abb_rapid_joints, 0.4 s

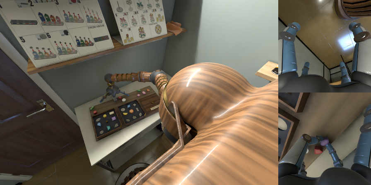R joints 53 69 -99 81 70 -78 61, 728 -373 34, 0 0 -100, 87 -49 0, 20, tips 0 -20 179, 144 0 160, 0 20 179, -142 0 161. L joints 24 76 90 140 -81 -100 -73, 89 613 264, 0 0 -100, 0 -100 0, 195, tips 0 110 179, 110 0 179, 0 -110 179, -110 0 179. Torso joints 461. Base. Head -47 47. Camera 91 -58 855, 46 -50 -73, -73 -68 0
T_ROB_R: MoveAbsJ [53.2,68.6,-99.3,80.7,69.8,-78.0,60.8], vmax, fine, tool0;
T_ROB_R: g_MoveTo 20.3;
T_ROB_R: Set_thumb [0.0,-19.8,179.1];
T_ROB_R: Set_index [143.5,0.0,159.8];
T_ROB_R: Set_middle [-0.4,20.1,178.8];
T_ROB_R: Set_ring [-142.3,0.1,160.7];
T_ROB_L: MoveAbsJ [23.6,76.0,90.5,139.9,-80.5,-100.5,-72.7], vmax, fine, tool0;
T_ROB_L: g_MoveTo 195.4;
T_ROB_L: Set_thumb [0.0,109.8,178.8];
T_ROB_L: Set_index [109.9,0.0,178.8];
T_ROB_L: Set_middle [0.0,-109.9,178.8];
T_ROB_L: Set_ring [-109.9,0.0,178.8];
Set_torso [460.6];
Set_base [0.0,0.0,0.0];
Set_head [-46.9,47.0];

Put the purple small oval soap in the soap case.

T_ROB_R: MoveAbsJ [53.7,70.4,-99.1,82.7,71.2,-78.9,61.8], vmax, fine, tool0;
T_ROB_R: g_MoveTo 17.5;
T_ROB_R: Set_thumb [0.0,-18.7,178.1];
T_ROB_R: Set_index [143.5,0.0,158.9];
T_ROB_R: Set_middle [-0.4,19.0,178.7];
T_ROB_R: Set_ring [-141.6,0.1,161.5];
T_ROB_L: MoveAbsJ [23.7,75.9,90.6,139.8,-80.4,-100.5,-72.7], vmax, fine, tool0;
Set_torso [461.5];
Set_head [-46.8,47.0];
